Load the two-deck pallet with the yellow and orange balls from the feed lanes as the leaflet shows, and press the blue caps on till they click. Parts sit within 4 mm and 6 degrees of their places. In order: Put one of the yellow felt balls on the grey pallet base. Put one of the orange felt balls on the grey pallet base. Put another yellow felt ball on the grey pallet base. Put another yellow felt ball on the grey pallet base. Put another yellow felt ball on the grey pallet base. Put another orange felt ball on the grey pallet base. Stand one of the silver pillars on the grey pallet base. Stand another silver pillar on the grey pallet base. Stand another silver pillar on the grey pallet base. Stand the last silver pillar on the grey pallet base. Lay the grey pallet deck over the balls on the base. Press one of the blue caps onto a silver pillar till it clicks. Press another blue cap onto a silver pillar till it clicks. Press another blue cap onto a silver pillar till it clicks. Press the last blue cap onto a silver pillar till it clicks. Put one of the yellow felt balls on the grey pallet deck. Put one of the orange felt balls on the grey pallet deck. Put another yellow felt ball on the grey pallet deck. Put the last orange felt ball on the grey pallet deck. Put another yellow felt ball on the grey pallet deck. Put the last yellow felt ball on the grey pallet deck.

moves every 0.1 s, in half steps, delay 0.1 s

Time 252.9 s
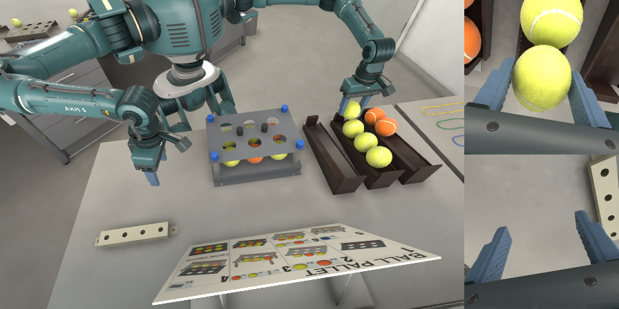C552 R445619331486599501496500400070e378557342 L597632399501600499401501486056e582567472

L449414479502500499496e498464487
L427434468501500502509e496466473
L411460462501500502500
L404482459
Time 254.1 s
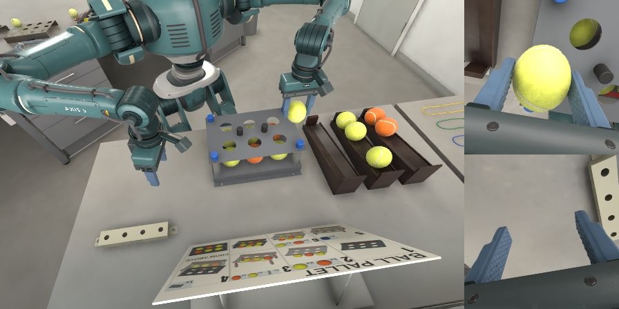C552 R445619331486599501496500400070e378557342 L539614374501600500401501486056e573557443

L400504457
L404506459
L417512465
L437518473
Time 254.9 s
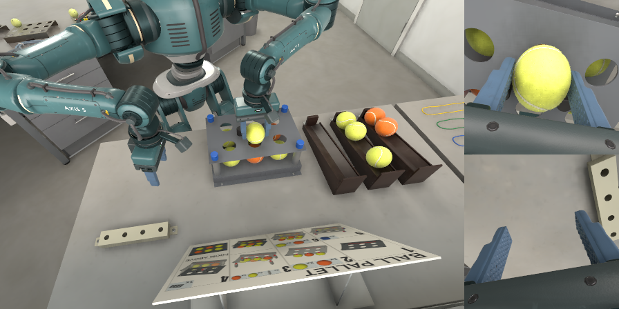C552 R445619331486599501496500400070e379557342 L511622362501600500401500486056e557562421

L501516502
hold
hold
hold
L500498500500500500517
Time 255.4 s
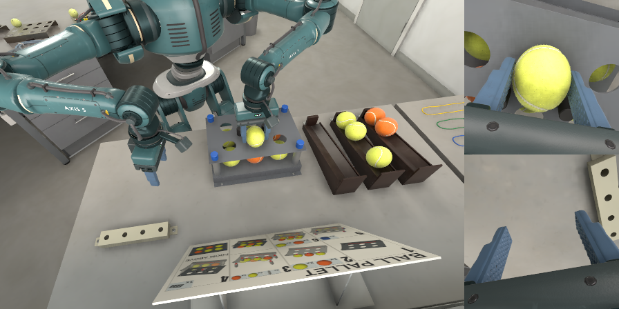C552 R445619331486599501496500400070e379557342 L511625362500600500401500486056e557564421

hold
hold
hold
L500494500
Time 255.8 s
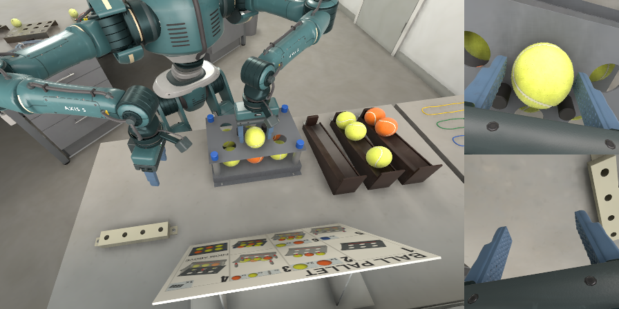C552 R445619331486599501496500400070e379557342 L511625362500600500401500486073e557564421

L500482500e497482499
L503462501
L507440503
L526434509500500500507
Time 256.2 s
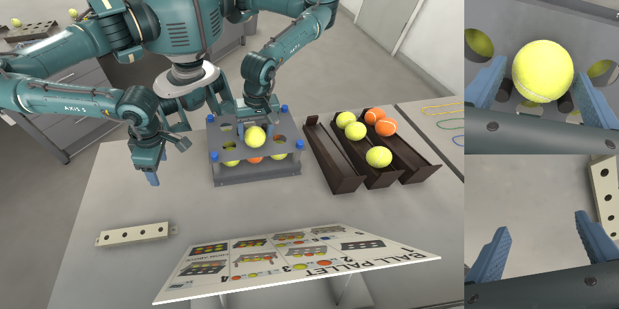C552 R445619331486599501496500400070e379556342 L511621362500600499401500486073e557560421

L557444519
L581464529
L594480535
L596492533e545496561
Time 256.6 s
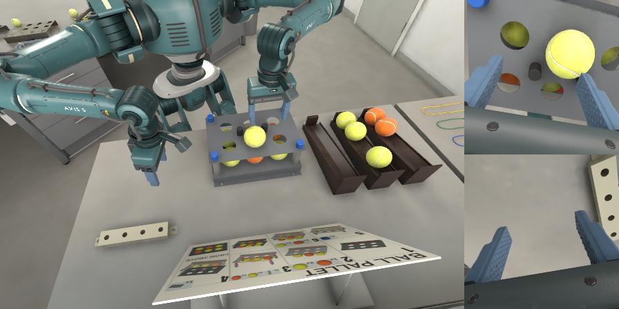C552 R445619331486599501496500400070e379557342 L523609366500600499401500486080e564555429

L599498534e541494567
L600500536
L600500536
L600498536
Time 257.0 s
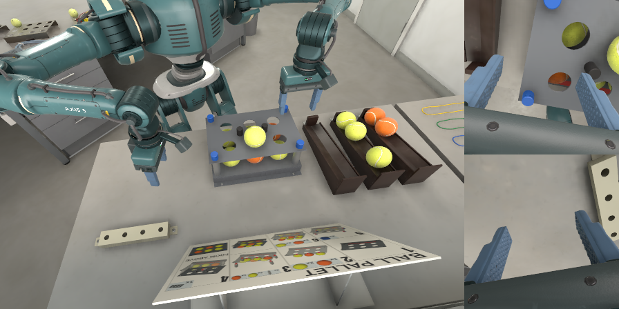C552 R445619331486599501496500400070e378557342 L544608374500600499401500486080e573555443

L597500535
L597500535
L597500535e515500550
L600500536e512498545
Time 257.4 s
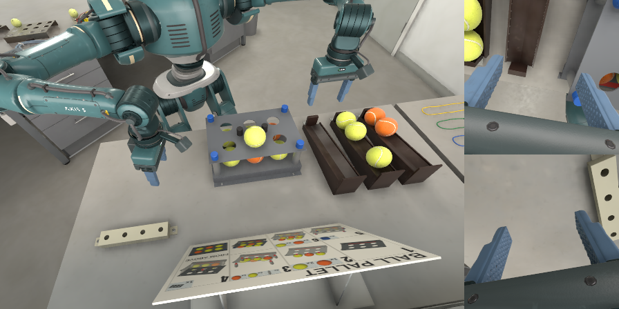C552 R445619331486599501496500400070e378557342 L566607382500600500401500486080e578557456

L599500534e508500540
L597500535e506500530
L599498534
L600500536
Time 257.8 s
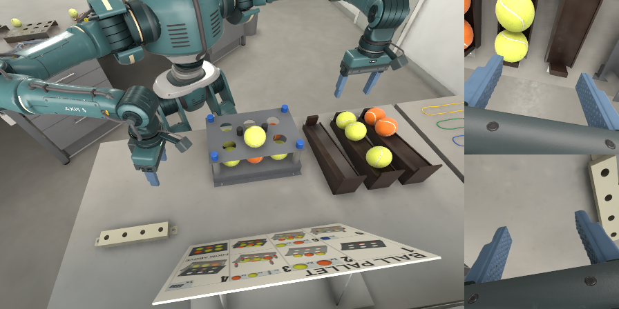C552 R445619331486599501496500400070e378557342 L588607390500600500401500486080e580557465

L598504537
L593514533
L589532531
L579554526
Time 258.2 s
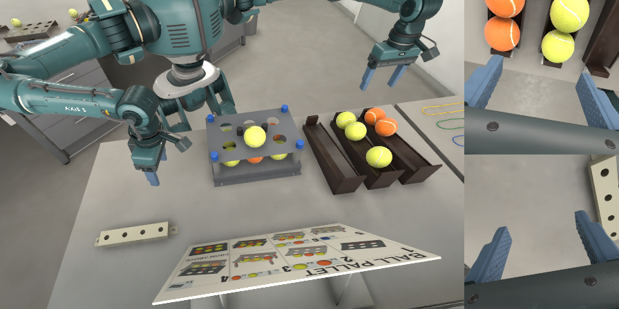C552 R445619331486599501496500400070e378557342 L609609398500600500401500486080e581558467

L560576520e498522489
L540584512
L522578507
L508562502
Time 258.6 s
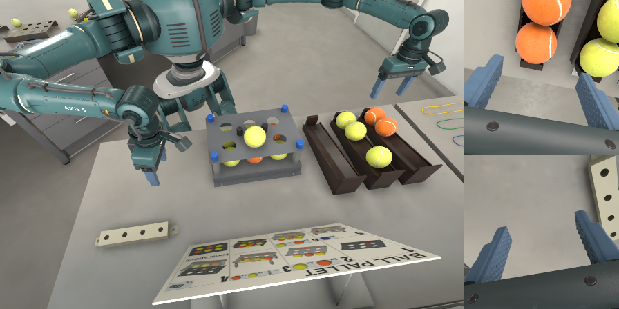C552 R445619331486599501496500400070e378557342 L623623403500600500401500486080e581564465

L503540501
R500500500 L500522500
hold
L500502500
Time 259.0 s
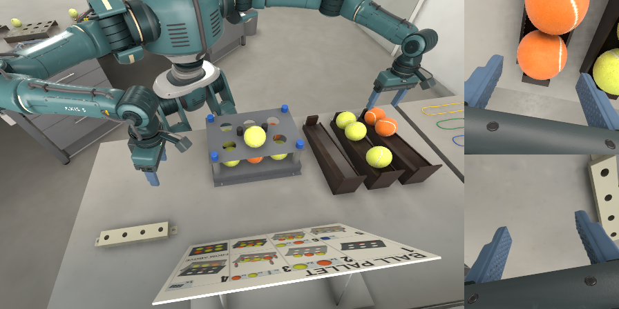C552 R445619331486599501496500400070e379557342 L624633404500600500401500486080e580568464

hold
hold
L500514500
L500530500
L500548500
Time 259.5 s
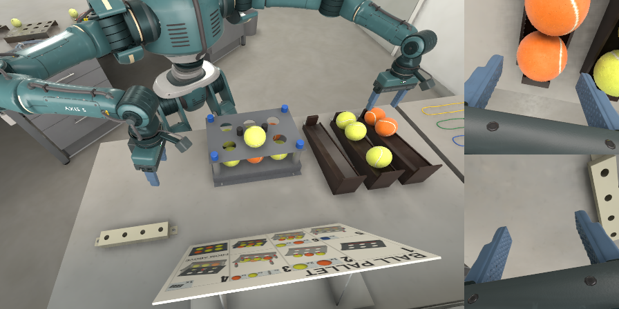C552 R445619331486599501496500400070e379557342 L624635404500600500401500486080e580569463

L501558497
L501550497
L500532500
L498516501
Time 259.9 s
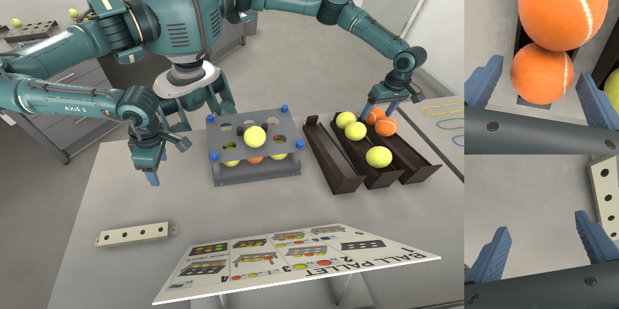C552 R445619331486599501496500400070e379557342 L624646403500600500401500486080e579574461

L500504500
hold
L500498500500500500475
hold
